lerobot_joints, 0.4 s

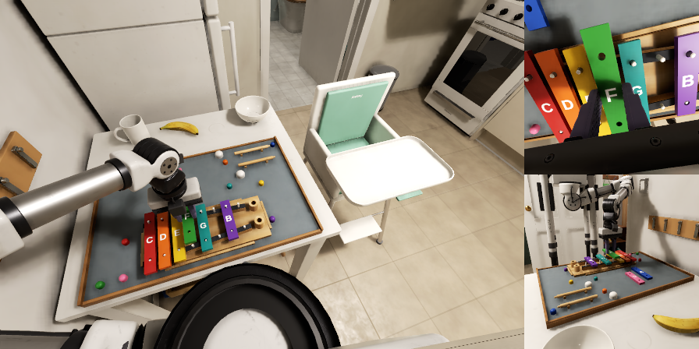R joints -89 108 101 133 84 70 -51, 559 148 103, 0 1 -100, 17 -99 -1, 27. Torso joints 611. Base. Camera 244 -11 646, 61 -9 -79, -14 -99 0
{"j1.pos": -89.0, "j2.pos": 107.8, "j3.pos": 100.9, "j4.pos": 133.1, "j5.pos": 84.0, "j6.pos": 70.4, "j7.pos": -50.9, "grip.pos": 24, "t1.pos": 610.9, "forward.pos": 0.0, "left.pos": 0.0, "turn_left.pos": 0.0}

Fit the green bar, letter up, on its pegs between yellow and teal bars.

{"j1.pos": -91.4, "j2.pos": 107.9, "j3.pos": 101.8, "j4.pos": 136.3, "j5.pos": 85.5, "j6.pos": 69.5, "j7.pos": -51.6, "grip.pos": 0, "t1.pos": 610.9, "forward.pos": -0.1, "left.pos": 0.0, "turn_left.pos": 0.0}
